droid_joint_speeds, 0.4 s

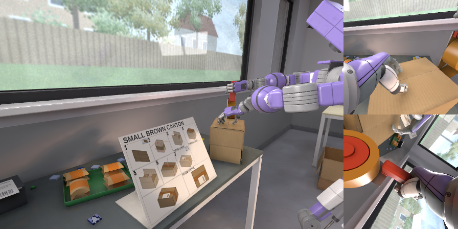R joints 118 99 -101 122 -1 -19 -2, 532 -434 370, 84 -54 -10, 53 84 -8, 0, tips 35 64 102, 20 38 70, 6 37 67, -10 35 62. L joints 106 7 -98 91 36 -49 103, 519 -210 205, -1 -50 -86, -97 20 -11, 41, tips 17 -24 123, 21 -79 125, 4 -81 125, -11 -99 121. Torso joints 441. Base. Camera 693 878 477, 14 -97 -22, -99 -15 2

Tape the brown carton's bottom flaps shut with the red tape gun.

[0.00, -0.01, 0.01, 0.01, 0.01, -0.01, -0.01, 1.00, 0.000, 0.002, -0.002, 0.000, 0.000, 0.000, 0.000, 0.000, 0.000, 0.002, -0.002, 0.000, 0.00, 0.00, 0.00, 0.00, 0.00, 0.00, 0.00, 0.41, 0.000, 0.013, 0.001, 0.000, -0.007, 0.000, 0.000, -0.003, -0.002, 0.000, 0.000, 0.000, 0.000, 0.000, 0.000, 0.000]
